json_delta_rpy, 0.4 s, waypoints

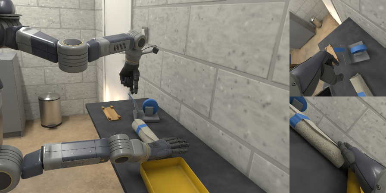R 591 -120 -8, 45 13 -88, 85 24 47, 29, tips 55 104 74, 27 143 97, 4 153 102, -18 145 97, -40 121 88. L 570 198 167, 2 -34 -94, 6 -94 34, 18, tips 15 -24 124, 15 -70 125, 6 -43 75, -10 -40 66, -22 -39 60. Base. Camera 257 -754 483, 34 88 -32, 94 -34 5

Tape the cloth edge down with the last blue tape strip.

{"right": {"position": {"x": 0.3, "y": 0.2, "z": -2.3}, "rotation": {"roll": -0.3, "pitch": 0.2, "yaw": -0.1}, "grip": 0.31, "thumb": {"thumb_x": 0.3, "thumb_y": -0.5, "thumb_z": 0.7}, "index": {"index_x": -0.1, "index_y": 0.0, "index_z": -0.1}, "middle": {"middle_x": -0.1, "middle_y": 0.1, "middle_z": 0.0}, "little": {"little_x": 0.0, "little_y": -1.0, "little_z": 0.0}}, "left": {"position": {"x": -5.6, "y": 51.1, "z": 0.7}, "rotation": {"roll": -0.2, "pitch": 0.0, "yaw": 35.9}, "grip": 0.19, "thumb": {"thumb_x": 0.1, "thumb_y": 0.3, "thumb_z": -0.1}, "index": {"index_x": -0.2, "index_y": 0.4, "index_z": -0.4}, "middle": {"middle_x": 0.4, "middle_y": -0.8, "middle_z": -0.6}, "ring": {"ring_x": -0.1, "ring_y": 0.0, "ring_z": 0.2}, "little": {"little_x": 0.2, "little_y": 0.1, "little_z": 0.0}}}
